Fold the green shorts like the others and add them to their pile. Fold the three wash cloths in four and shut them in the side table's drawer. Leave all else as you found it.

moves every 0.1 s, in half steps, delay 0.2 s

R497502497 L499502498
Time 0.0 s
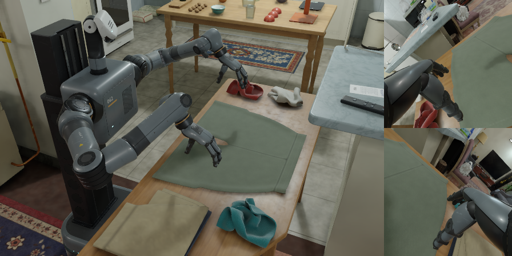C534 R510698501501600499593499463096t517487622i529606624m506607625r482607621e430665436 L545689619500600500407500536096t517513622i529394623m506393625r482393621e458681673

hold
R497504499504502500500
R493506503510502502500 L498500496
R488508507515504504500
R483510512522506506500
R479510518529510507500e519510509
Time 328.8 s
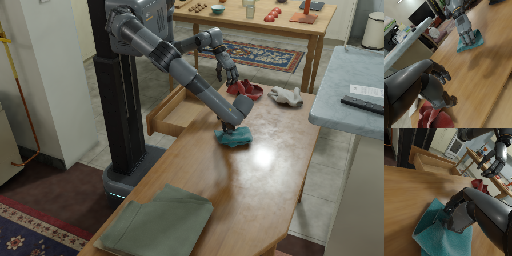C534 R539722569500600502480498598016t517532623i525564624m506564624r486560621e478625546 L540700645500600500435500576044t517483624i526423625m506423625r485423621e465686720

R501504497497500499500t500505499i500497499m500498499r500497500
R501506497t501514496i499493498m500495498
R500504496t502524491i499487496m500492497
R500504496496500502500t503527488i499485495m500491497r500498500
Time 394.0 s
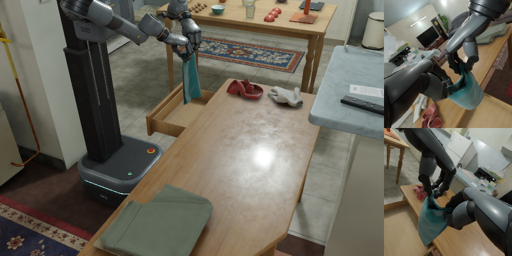C534 R488660631519598510598480504000t520544621i525561625m506559624r487555621e404580562 L496658648504598479441519578001t515460623i524444625m506442626r487451621e487586763

hold
L506504499
hold
hold
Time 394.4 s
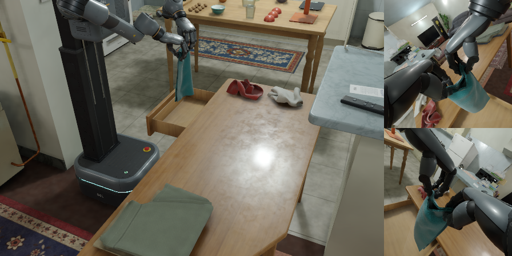C534 R486660632519598511598481505000t520544621i525561625m506559624r487555621e401580564 L494658649504598479440519578001t515460623i524444625m506442626r487451621e483586765

hold
hold
hold
hold
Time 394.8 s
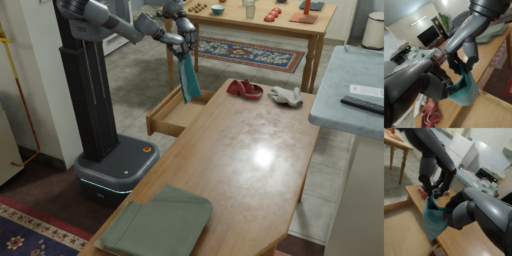C534 R486660632519598511598481505000t520544621i525561625m506559624r487555621e401580563 L494658649504598479440519578001t515460623i524444625m506442626r487451621e484586765

hold
hold
hold
hold
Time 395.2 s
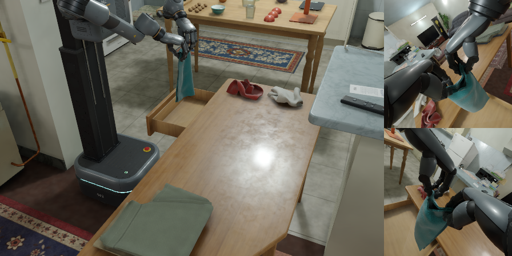C534 R486660632519598511598481505000t520544621i525561625m506559624r487555621e401580563 L494658649504598479440519578001t515460623i524444625m506442626r487451621e484586765

hold
hold
hold
hold
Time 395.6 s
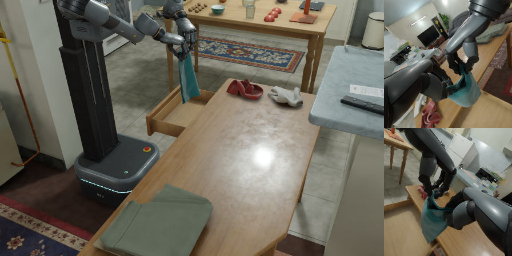C534 R486660632519598511598481505000t520544621i525561625m506559624r487555621e401580563 L494658649504598479440519578001t515460623i524444625m506442626r487451621e484586765

hold
hold
hold
hold
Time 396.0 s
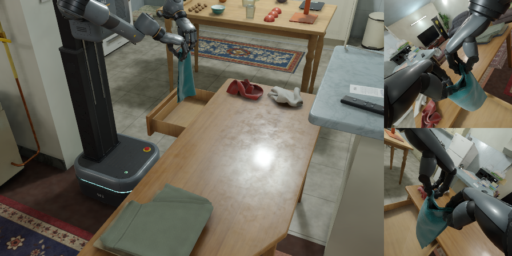C534 R486660632519598511598481505000t520544621i525561625m506559624r487555621e401580563 L494658649504598479440519578001t515460623i524444625m506442626r487451621e484586765

hold
hold
hold
hold
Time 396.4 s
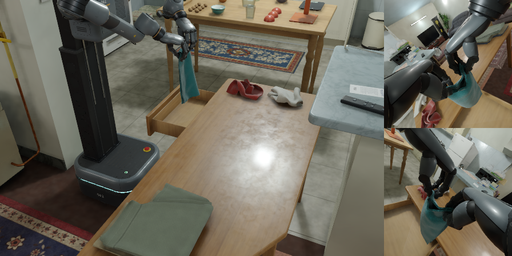C534 R486660632519598511598481505000t520544621i525561625m506559624r487555621e401580563 L494658649504598479440519578001t515460623i524444625m506442626r487451621e484586765

hold
hold
hold
hold
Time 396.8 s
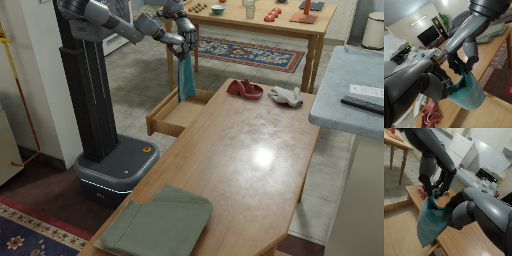C534 R486660632519598511598481505000t520544621i525561625m506559624r487555621e401580563 L494658649504598479440519578001t515460623i524444625m506442626r487451621e484586765

hold
hold
hold
hold
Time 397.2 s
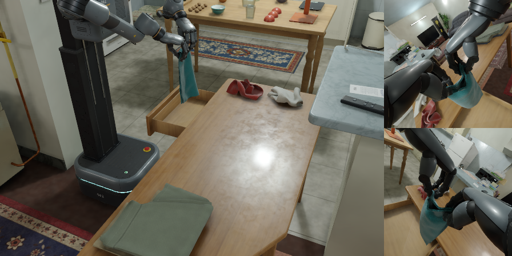C534 R486660632519598511598481505000t520544621i525561625m506559624r487555621e401580563 L494658649504598479440519578001t515460623i524444625m506442626r487451621e484586765

hold
hold
hold
hold
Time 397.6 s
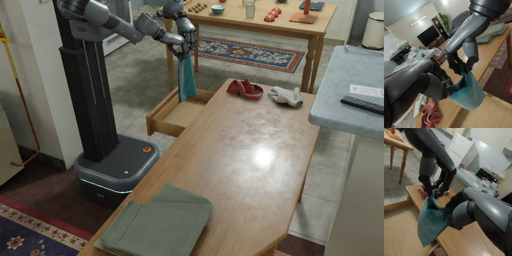C534 R486660632519598511598481505000t520544621i525561625m506559624r487555621e401580563 L494658649504598479440519578001t515460623i524444625m506442626r487451621e484586765

hold
hold
hold
hold
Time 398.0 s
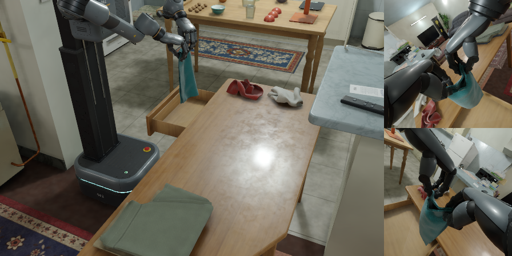C534 R486660632519598511598481505000t520544621i525561625m506559624r487555621e401580563 L494658649504598479440519578001t515460623i524444625m506442626r487451621e484586765

hold
hold
hold
hold
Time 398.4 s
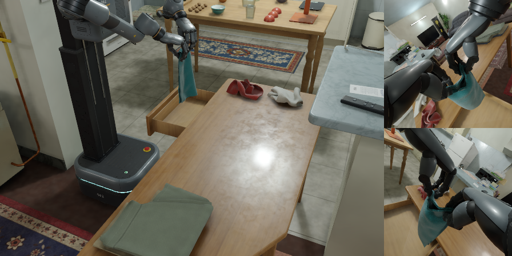C534 R486660632519598511598481505000t520544621i525561625m506559624r487555621e401580563 L494658649504598479440519578001t515460623i524444625m506442626r487451621e484586765

hold
R495506504 L496506506
R491514508499500503500 L489514509501500502500
R483522512500500504500 L483522512503500503500
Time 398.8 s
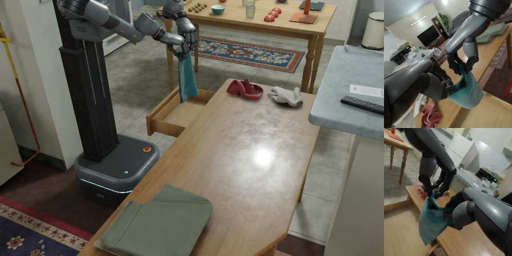C534 R486660632519598511598481505000t520544621i525561625m506559624r487555621e401580563 L494658649504598479440519578001t515460623i524444625m506442626r487451621e484586765

R480526513501500506500 L482526514504500505500e506500493
R478530514501500506500r500499500 L480530515504498505500e507482482
R478536514501500506500 L477534517504498505500e508472473
R478538514501500506500 L477536517506500504500e508478474
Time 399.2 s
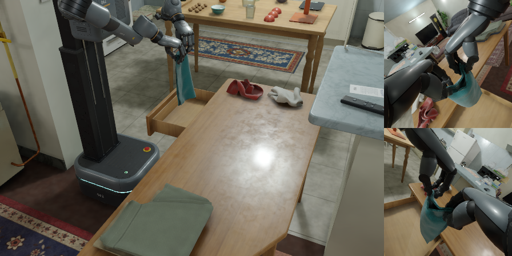C534 R482665634515598511599484505000t520544621i525561624m506559624r487555621e402582563 L491663652501598481439516578001t515460623i524444625m506442626r487451621e484587765

R477538512500500509500 L479536516507500506500e509490476
R477536512500500509500 L479536516505500507500e511502484
R478538514501500508500 L479538516503500507500e511510486
R479540511501500506500 L478540514503500507500t504482493i499512495m500508496
